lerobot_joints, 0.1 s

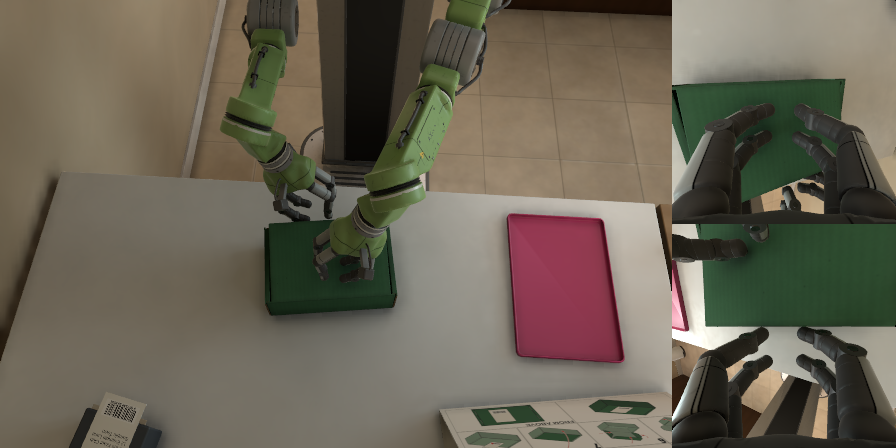R joints -1 -27 72 67 70 -127 140, 478 -92 964, 13 41 -90, 8 -91 -40, 31, tips 19 -24 147, 18 23 147, -18 22 147, -18 -22 147. L joints -18 8 65 29 49 -104 148, 604 -47 979, 18 -35 -92, 7 -93 37, 21, tips 19 18 147, 18 -18 146, -18 -22 148, -18 18 146. Torso joints 772. Base. Camera 966 -10 1932, -43 -4 -90, -7 100 -1
{"right_j1.pos": -0.6, "right_j2.pos": -27.4, "right_j3.pos": 71.6, "right_j4.pos": 67.5, "right_j5.pos": 69.8, "right_j6.pos": -127.3, "right_j7.pos": 140.2, "right_grip.pos": 24, "right_thumb_x.pos": 19.1, "right_thumb_y.pos": -24.1, "right_thumb_z.pos": 146.8, "right_index_x.pos": 18.4, "right_index_y.pos": 22.8, "right_index_z.pos": 147.1, "right_middle_x.pos": -18.4, "right_middle_y.pos": 22.5, "right_middle_z.pos": 147.0, "right_ring_x.pos": -18.4, "right_ring_y.pos": -22.2, "right_ring_z.pos": 146.8, "left_j1.pos": -18.0, "left_j2.pos": 8.5, "left_j3.pos": 64.9, "left_j4.pos": 29.5, "left_j5.pos": 48.9, "left_j6.pos": -104.0, "left_j7.pos": 147.9, "left_grip.pos": 16, "left_thumb_x.pos": 18.6, "left_thumb_y.pos": 18.5, "left_thumb_z.pos": 146.6, "left_index_x.pos": 18.4, "left_index_y.pos": -18.3, "left_index_z.pos": 146.5, "left_middle_x.pos": -18.4, "left_middle_y.pos": -22.0, "left_middle_z.pos": 147.6, "left_ring_x.pos": -18.4, "left_ring_y.pos": 18.1, "left_ring_z.pos": 146.4, "t1.pos": 771.8, "forward.pos": 0.0, "left.pos": 0.0, "turn_left.pos": 0.0}

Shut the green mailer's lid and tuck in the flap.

{"right_j1.pos": -0.4, "right_j2.pos": -30.8, "right_j3.pos": 73.5, "right_j4.pos": 71.5, "right_j5.pos": 68.3, "right_j6.pos": -129.3, "right_j7.pos": 138.8, "right_grip.pos": 25, "right_thumb_x.pos": 19.5, "right_thumb_y.pos": -25.0, "right_thumb_z.pos": 147.0, "right_index_x.pos": 18.4, "right_index_y.pos": 22.5, "right_index_z.pos": 147.2, "right_middle_x.pos": -18.4, "right_middle_y.pos": 22.6, "right_middle_z.pos": 147.0, "right_ring_x.pos": -18.4, "right_ring_y.pos": -22.4, "right_ring_z.pos": 146.7, "left_j1.pos": -18.3, "left_j2.pos": 7.1, "left_j3.pos": 64.7, "left_j4.pos": 30.3, "left_j5.pos": 48.4, "left_j6.pos": -102.9, "left_j7.pos": 147.4, "left_grip.pos": 16, "left_thumb_x.pos": 18.6, "left_thumb_y.pos": 18.4, "left_thumb_z.pos": 147.0, "left_index_x.pos": 18.4, "left_index_y.pos": -18.5, "left_index_z.pos": 146.6, "left_middle_x.pos": -18.4, "left_middle_y.pos": -31.8, "left_middle_z.pos": 149.6, "left_ring_x.pos": -18.4, "left_ring_y.pos": 18.4, "left_ring_z.pos": 146.5, "t1.pos": 771.6, "forward.pos": 0.1, "left.pos": 0.0, "turn_left.pos": 0.0}
